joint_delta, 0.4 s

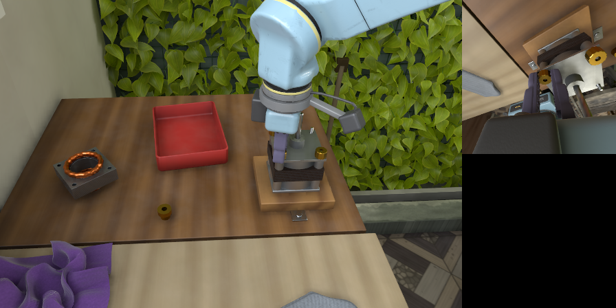R joints 14 27 -16 97 -10 67 -35, 517 -222 106, 0 0 -100, -30 -95 0, 16. Torso joints 365. Camera 618 214 463, -5 -77 -63, -100 6 1

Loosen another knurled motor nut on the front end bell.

R586485616517440487032484 T502
